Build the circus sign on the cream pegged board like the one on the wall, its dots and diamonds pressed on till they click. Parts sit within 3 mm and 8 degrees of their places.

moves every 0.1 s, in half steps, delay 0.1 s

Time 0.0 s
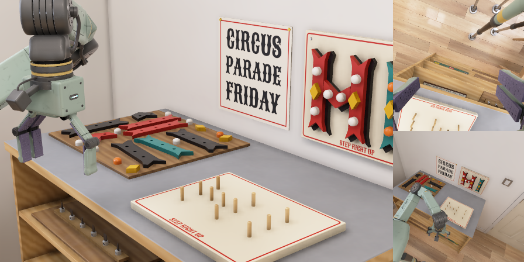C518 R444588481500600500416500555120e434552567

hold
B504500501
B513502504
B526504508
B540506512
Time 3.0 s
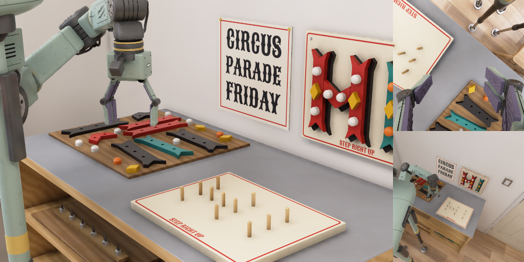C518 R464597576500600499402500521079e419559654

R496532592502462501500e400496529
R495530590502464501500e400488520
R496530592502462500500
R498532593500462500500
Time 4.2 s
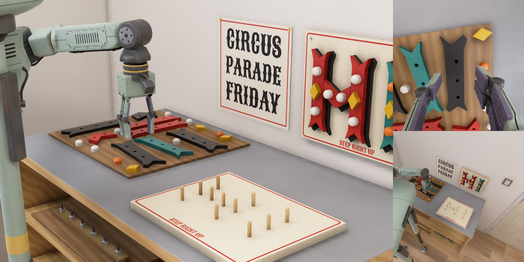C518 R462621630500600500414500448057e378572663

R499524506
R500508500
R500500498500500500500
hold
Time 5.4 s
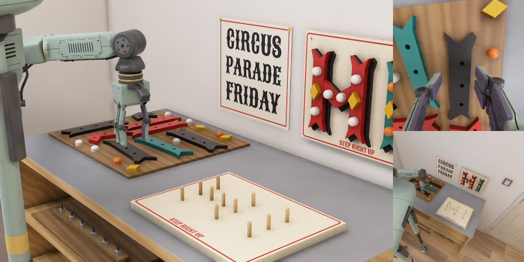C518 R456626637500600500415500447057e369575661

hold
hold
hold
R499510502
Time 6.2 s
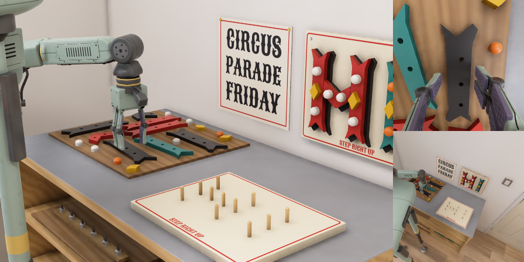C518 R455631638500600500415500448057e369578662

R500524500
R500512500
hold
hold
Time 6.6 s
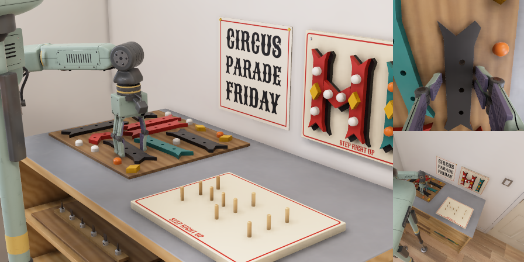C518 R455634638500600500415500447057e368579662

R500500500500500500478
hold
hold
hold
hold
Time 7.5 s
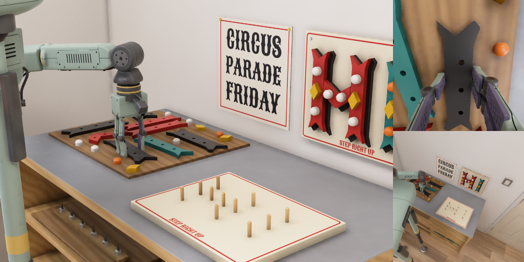C518 R455633638500600500415500448044e368579662

R507440486500504500500
R519430467500512500500
R532440439500530500500
R547458412500548500500
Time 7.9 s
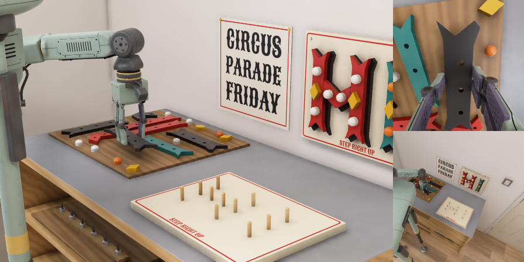C518 R458621634500600500412500453044e375572662

R552478401500558500500
R555490396500562500500
R553498396500562500500
R555500396500562500500
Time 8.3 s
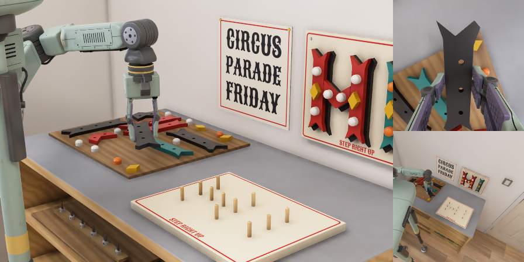C518 R469617613500600501400500492044e397569662

R555500398498562500500
R555500396498562500500
R554500394498562499500
R554500394500562498500
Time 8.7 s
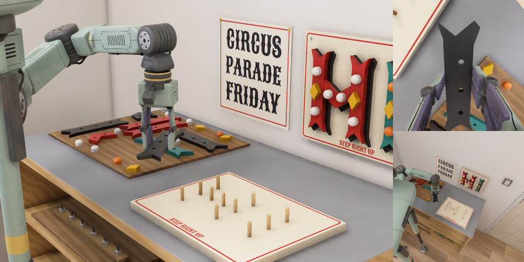C518 R480617592499600500406499535044e422568656

R555502396500562498500e612508444
R555504398500558498500e608514437
R552506403498548500500e597512433
R549508408498538500500e584504432
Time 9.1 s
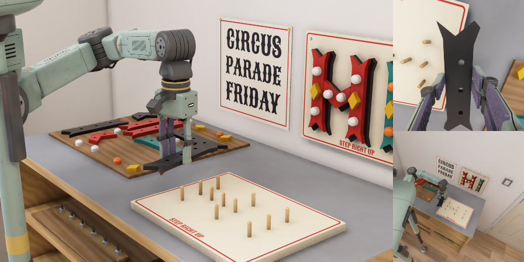C518 R490617573500600501426499568044e439569647

R537514431500520498500
R523518457
R510514483500500498500
hold
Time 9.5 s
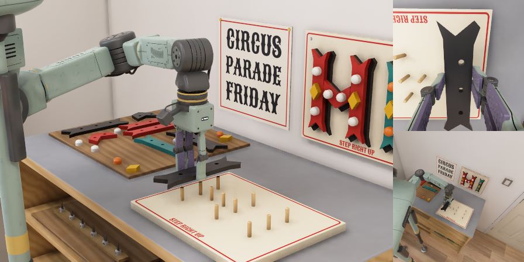C518 R498620559500600501440499580044e453570636

hold
hold
R500506500
R500514500
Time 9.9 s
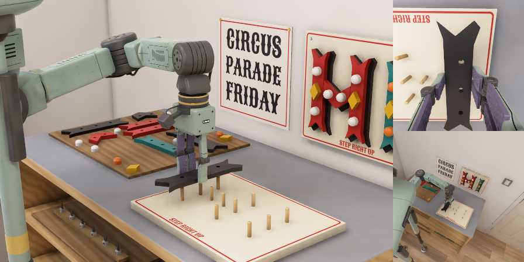C518 R498621558500600500440500580044e453571635

R498520500500502500500
R499522502
R500528502
R500534500
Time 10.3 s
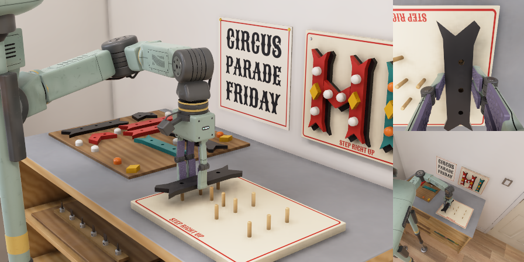C518 R498626558500600500440500580044e453573636

R500534500
R500530500
R500518500
hold
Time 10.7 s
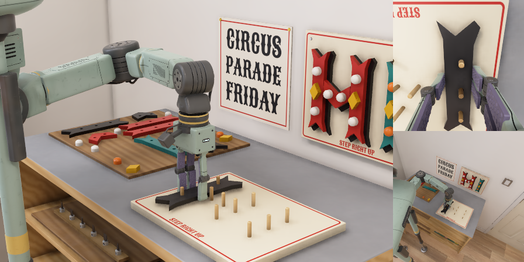C518 R498632558500600500440500580044e453576636

R500500500
hold
R500500500500500500513
hold
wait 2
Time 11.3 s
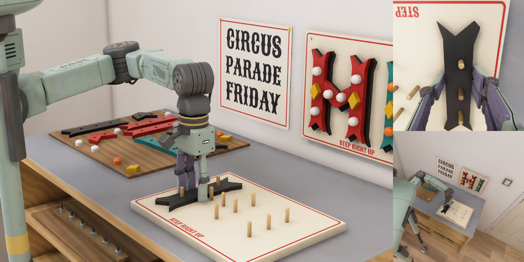C518 R498632558500600500440500580053e453576636

R500496500
R500482500
R500464502
R499448504
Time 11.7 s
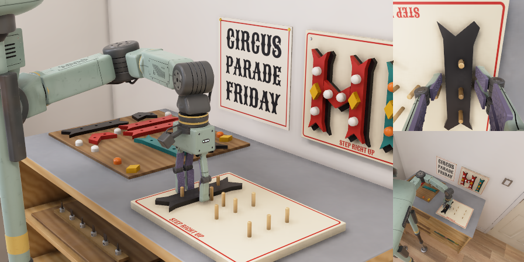C518 R498629558500600500440500580057e453574636

R495442512500498500500
R480450536500492500500
R467462566500484500500
R456476589500466500500
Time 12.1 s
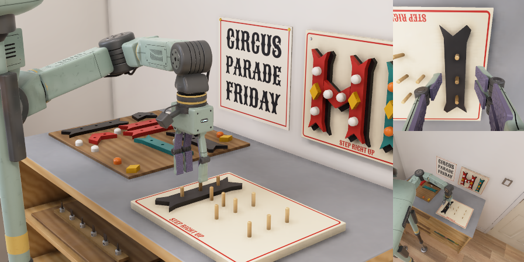C518 R495619563500600500437500578057e447569641

R452488598500448500500
R449496601500434502500
R450500599500430502500
R451500596500430502500
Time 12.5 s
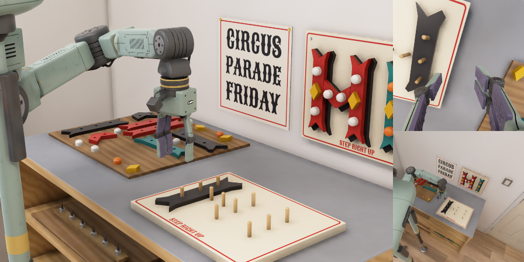C518 R485616583500600500413500549057e426568654

R451500596500428500500e393502541
R451500596500428500500
R452500598500428502500
R452500598500428502500
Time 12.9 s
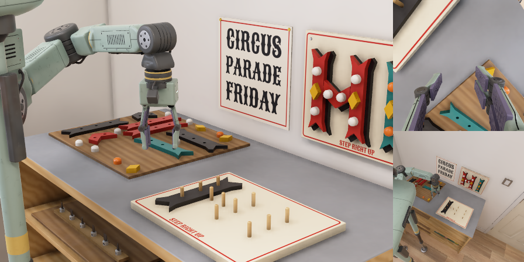C518 R475616603501600500400501500057e404568661

R451500596500430502500
R450500599502428500500
R451500596502430500500
R451500596500428502500
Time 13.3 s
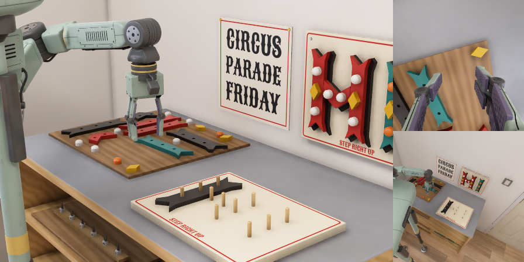C518 R465616623501600500413501451057e382567662

R453500596500430502500
R452500598500428502500
R452500598502430500500
R451500596502430500500
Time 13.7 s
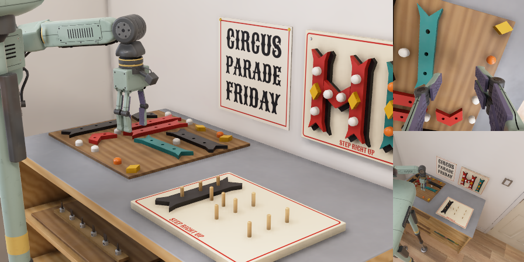C518 R455616642500600499447499415057e365566659

R451500596500430500500
R452500598500428502500
R453500596500430502500
R452500598502428501500
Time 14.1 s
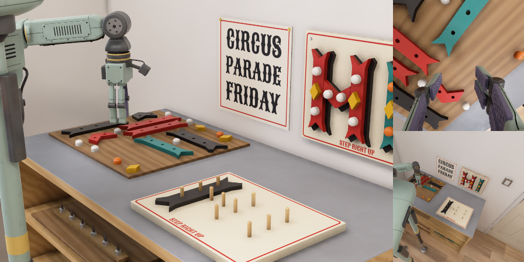C518 R447616660500600499488499401057e357565656

R450502599502428500500
R451506596502432500500
R450512599502434500500
R451522596502450500500
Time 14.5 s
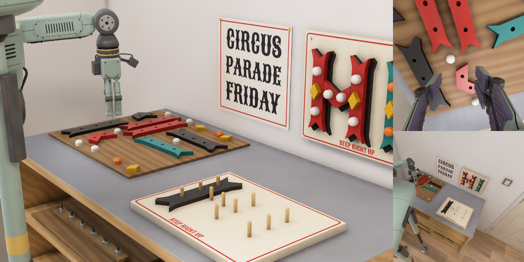C518 R435617682500600500544499410057e350564652

R457530587500468500500
R470538563500484502500
R485538532
R498524509
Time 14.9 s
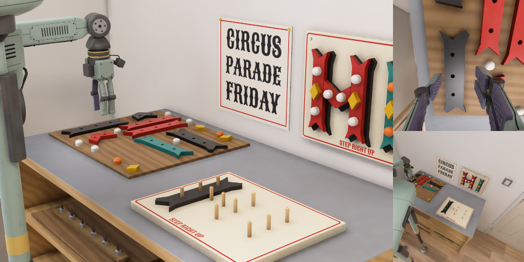C518 R427624698500600499562499422057e349568653

R500510502
hold
hold
hold
hold
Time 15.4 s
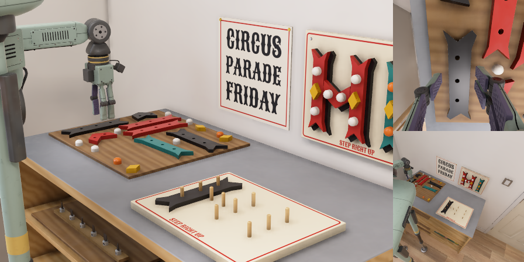C518 R427626699500600500562500421057e349568653

R500510498
R501520498
R501530498
R502532500e495526503
R500528500e497522503
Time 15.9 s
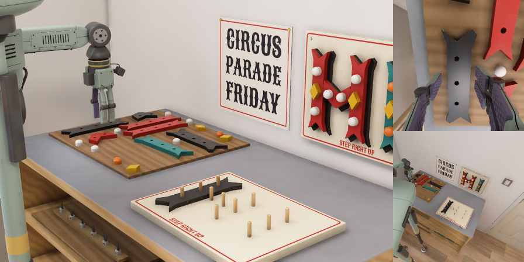C518 R427630698500600500561500421057e349571653

R500522500
hold
hold
R500500500
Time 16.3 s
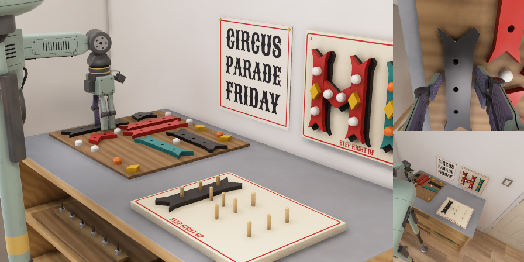C518 R427634698500600500562500421057e349573654

hold
R500500500500500500478
hold
hold
hold
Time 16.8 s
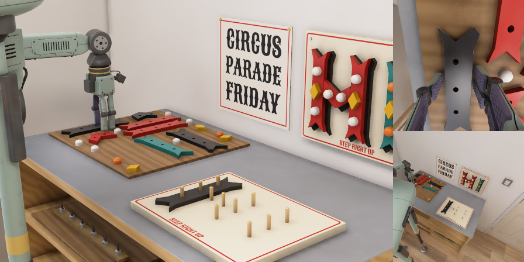C518 R427634698500600500562500421046e349573654

hold
hold
R500498500
R500482500
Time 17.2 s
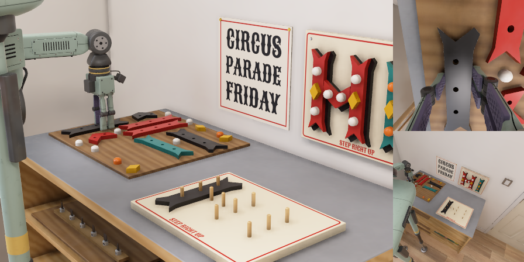C518 R427634698500600500562500421044e349573654

R501462498
R507440486
R517428469
R535436442
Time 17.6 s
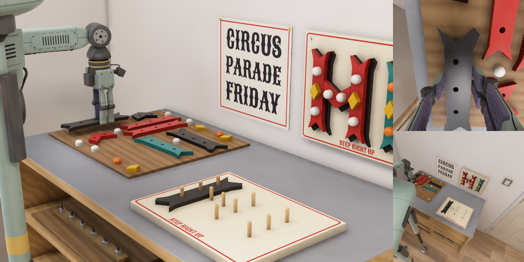C518 R428625696500600500562500421044e349567653

R550454420
R559474405
R558490401
R562496398
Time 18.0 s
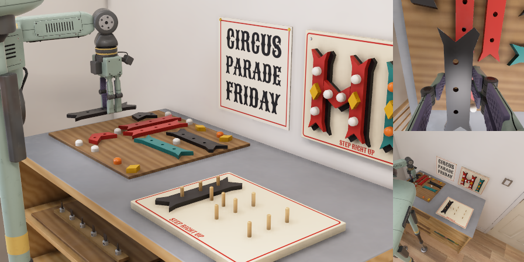C518 R437617683500600501562501421044e352562653

R562500400
R562500400
R560500401
R560500401
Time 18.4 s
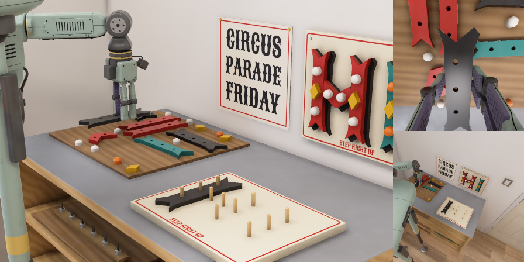C518 R451616659499600501562501421044e363558655

R561500403
R560500401e571508520
R560500401500502498500e582524523
R562500398e588512516
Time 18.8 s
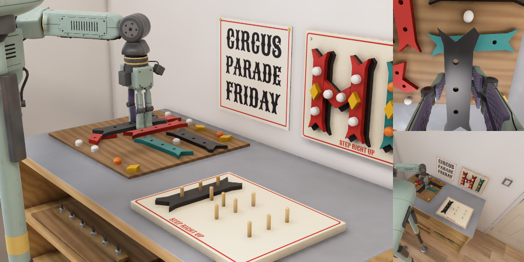C518 R463616639500600500562501421044e378558659

R561500403e591490502
R560498401e598490497
R559498403e603514500
R560500401e609516492
